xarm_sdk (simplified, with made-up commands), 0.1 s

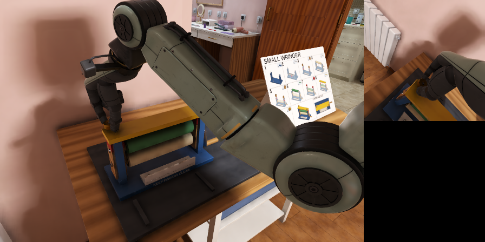R 702 276 193, 0 0 -100, 97 25 0, 13, tips 20 33 149, 21 76 150, 8 54 86, -13 50 77. Base. Camera 219 388 474, 71 -48 -51, -55 -84 2
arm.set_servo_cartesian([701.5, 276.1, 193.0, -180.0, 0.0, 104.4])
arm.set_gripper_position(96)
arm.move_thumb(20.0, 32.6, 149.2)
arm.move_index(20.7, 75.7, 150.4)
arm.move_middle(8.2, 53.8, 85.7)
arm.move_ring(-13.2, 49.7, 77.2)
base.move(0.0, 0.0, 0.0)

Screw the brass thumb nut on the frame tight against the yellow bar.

arm.set_servo_cartesian([701.0, 276.9, 193.6, -179.9, 0.0, 104.4])
arm.set_gripper_position(144)
arm.move_thumb(21.4, 28.0, 148.7)
arm.move_index(20.0, 81.5, 150.4)
arm.move_middle(8.1, 53.8, 85.1)
arm.move_ring(-13.2, 49.7, 76.8)
